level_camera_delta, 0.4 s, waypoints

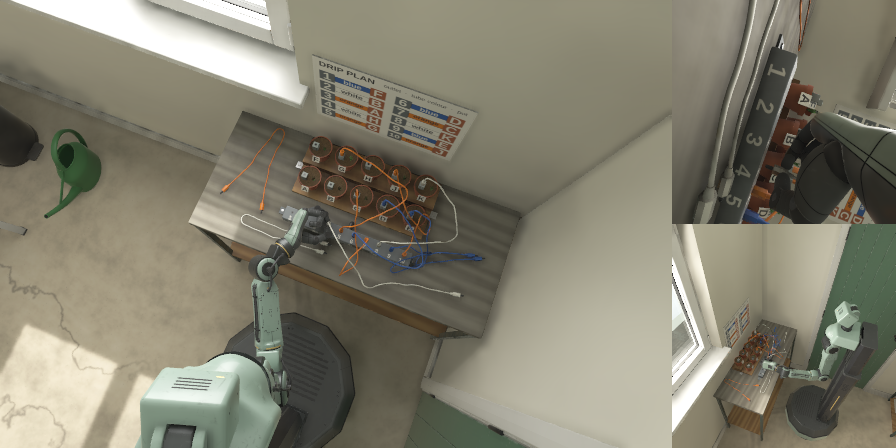R -22 1452 369, 93 33 14, -13 -6 99, 0, tips 24 42 129, 24 68 131, 8 54 76, -14 51 67. Base. Camera 1519, 0 97 24, 100 0 0

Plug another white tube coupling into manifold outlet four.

R500509500499500500499t500505498i501495498m500500500r500500500 B500500500
